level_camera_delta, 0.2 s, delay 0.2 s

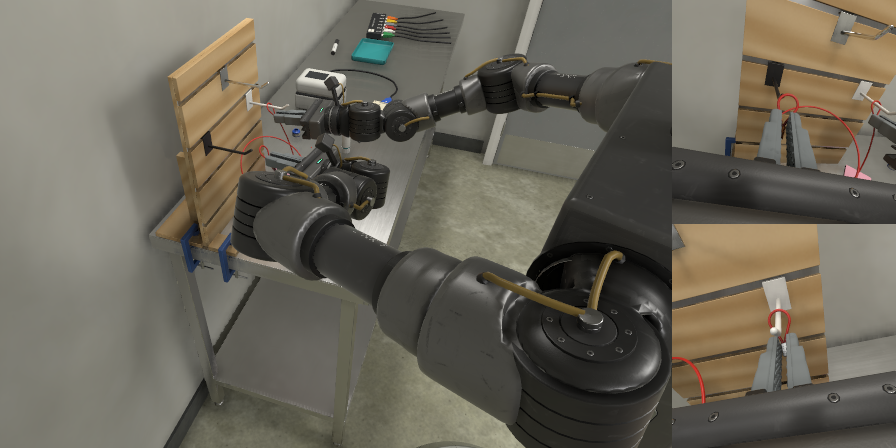R -112 579 1012, -95 14 30, 30 0 95, 7. L -105 552 794, -88 8 46, 47 0 88, 8. Base. Camera 1652, 2 67 74, 100 -3 0

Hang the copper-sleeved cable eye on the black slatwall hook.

R501500500500500500529 L500500500500500500492 B500500500
